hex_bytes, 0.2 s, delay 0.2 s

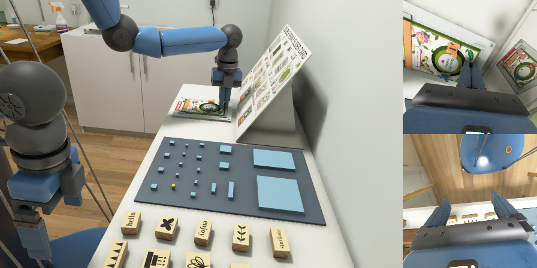R -215 357 304, -8 100 1, 6 0 100, 94. L 93 400 871, -1 100 0, 100 1 8, 6. Base. Camera 1226, 2 52 86, 100 -4 0

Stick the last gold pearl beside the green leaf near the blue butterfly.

8008008008008008000008008017DA800800800C64800800800
